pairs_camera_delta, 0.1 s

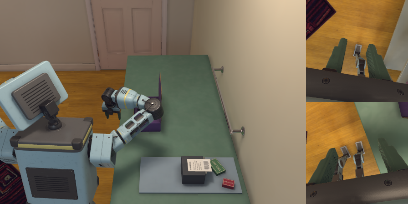R -255 98 1917, 4 67 74, 99 9 -13, 68. L -761 16 2014, 3 68 73, 100 0 -4, 34. Base. Camera 1435, -1 -77 -64

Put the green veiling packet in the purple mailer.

R: position x=+51 y=+12 z=-17 rotation rx=-0.1 ry=+1.5 rz=+0.6 | L: position x=+0 y=+0 z=+0 | base forward=+0 left=+0 turn_left=+0.0
